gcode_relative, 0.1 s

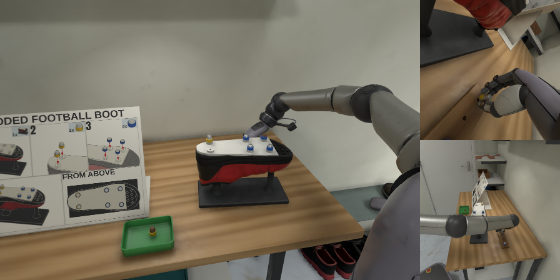R 559 -349 43, 0 0 -100, 47 88 0, 10, tips 13 28 104, 20 49 105, 5 53 105, -8 34 49. Base. Camera 101 304 510, 64 -61 -47, -70 -72 0

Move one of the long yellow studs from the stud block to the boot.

G91 G1 X0.2 Y-0.3 Z0.5 A0.0 B0.0 C0.0 S0.0
